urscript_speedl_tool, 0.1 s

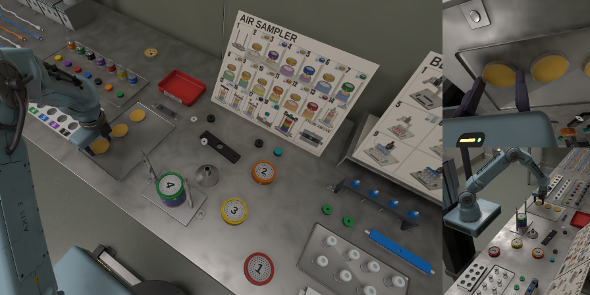R -339 641 412, 0 100 0, 54 0 84, 54. Base. Camera 664, 3 86 52, 100 -4 0

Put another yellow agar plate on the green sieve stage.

speedl(in_tool([0.001, 0.000, -0.077, 0.00, 0.00, 0.00]), a=5)
rq_move(76)
set_base([0.000, 0.000, 0.00])
